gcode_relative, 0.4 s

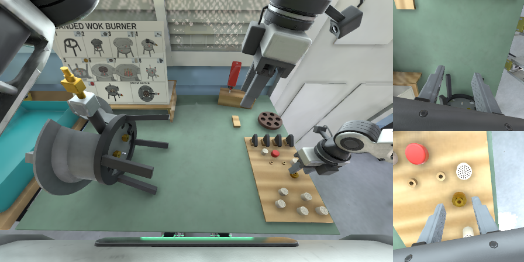R 291 -368 42, 0 0 -100, -1 -100 0, 42. L 350 -108 325, 3 13 -99, -98 22 0, 44. Base. Head 0 52. Camera 115 0 496, 62 0 -79, 0 -100 0

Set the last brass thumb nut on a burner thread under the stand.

T1 G91 G1 X-2.1 Y-0.4 Z-27.8 A0.0 B0.0 C-0.5 S42.2
